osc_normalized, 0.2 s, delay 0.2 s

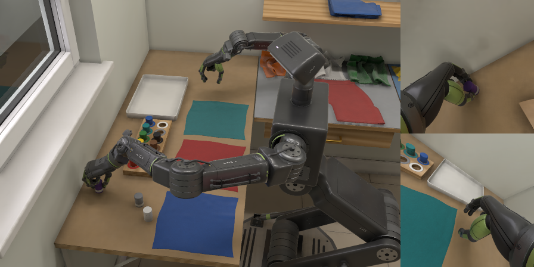R 395 -373 124, 1 0 -100, 100 -9 1, 43, tips 15 18 124, 24 76 125, 7 76 125, -10 40 66, -22 39 59. L 667 245 38, 14 3 -99, -97 -21 -14, 21, tips 15 -25 124, 24 -63 126, 6 -60 125, -10 -40 62, -21 -39 56. Base. Camera 52 1250 1141, 19 -76 -62, -97 -23 -1

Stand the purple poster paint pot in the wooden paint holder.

[0.000, 0.000, 0.000, 0.000, 0.000, 0.000, 0.09, 0.000, 0.000, 0.000, 0.000, 0.000, 0.000, 0.000, 0.000, 0.000, 0.000, 0.000, 0.000, 0.000, 0.000, 0.000, -0.001, -0.004, 0.012, 0.000, 0.000, 0.000, 0.87, 0.000, 0.000, 0.000, 0.000, 0.000, 0.000, 0.000, 0.000, 0.000, 0.000, 0.001, -0.006, -0.004, 0.000, -0.010, 0.000, 0.000, 0.000]
